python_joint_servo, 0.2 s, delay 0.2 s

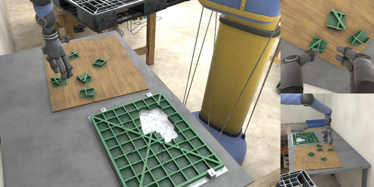R joints 91 52 -113 87 -67 1 35, 794 -468 87, 0 0 -100, 0 100 0, 54, tips 0 -39 176, 15 37 178, -15 37 178. Torso joints 873. Base. Camera 1216 430 754, -55 -52 -65, -68 73 0
arm.servo_j([1.580, 0.903, -1.980, 1.518, -1.167, 0.023, 0.616])
arm.gripper.move(0.054)
arm.move_thumb(0.000, -0.039, 0.176)
arm.move_index(0.015, 0.037, 0.178)
arm.move_middle(-0.015, 0.037, 0.178)
torso.move(0.873)
base.move(0.000, 0.000, 0.000)

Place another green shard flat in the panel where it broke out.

arm.servo_j([1.564, 0.938, -1.981, 1.446, -1.151, 0.040, 0.704])
arm.gripper.move(0.053)
arm.move_thumb(0.000, -0.038, 0.176)
arm.move_middle(-0.015, 0.036, 0.178)
